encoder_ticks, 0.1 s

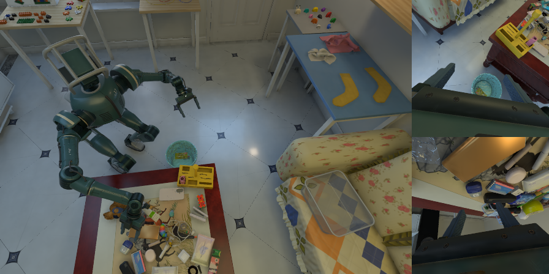R joints 101 41 -125 63 -110 82 -68, 586 -494 628, 6 -66 -75, 100 8 1, 69. L joints 28 55 -9 123 63 -80 12, 492 277 711, 65 -29 -70, -41 -91 0, 110. Torso joints 65. Base. Camera 939 -422 1738, -22 47 -85, 88 47 3
3202,2512,630,2766,797,2982,1273,69,2369,2678,1942,3447,2762,1134,2190,110,65,0,0,2048

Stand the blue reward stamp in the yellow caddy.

3121,2486,647,2703,715,3007,1325,69,2366,2678,1943,3448,2761,1136,2189,110,67,0,0,2048
